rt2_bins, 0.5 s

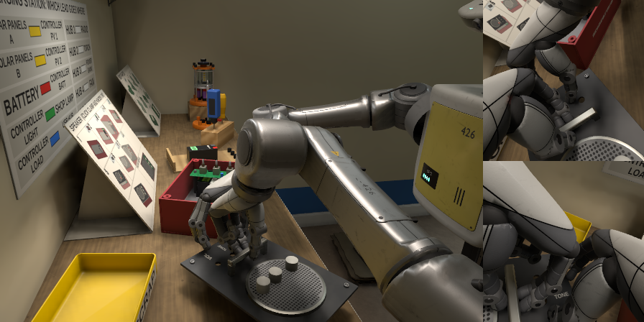R 607 89 890, 1 34 -94, 100 7 3, 46, tips 14 21 134, 25 82 136, 7 83 136, -11 82 132. L 564 136 902, -20 8 -98, -64 74 19, 10, tips 16 -38 134, 24 -64 135, 8 -63 135, -11 -47 60. Base. Camera 615 645 1271, -7 -93 -36, -100 6 2

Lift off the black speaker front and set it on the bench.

0 134 109 153 128 128 128 133 128 127 128 128 128 128 128 127 128 128 129 128 128 128 128 128 128 128 216 128 131 128 128 125 128 128 125 128 128 128 128 128 128 128
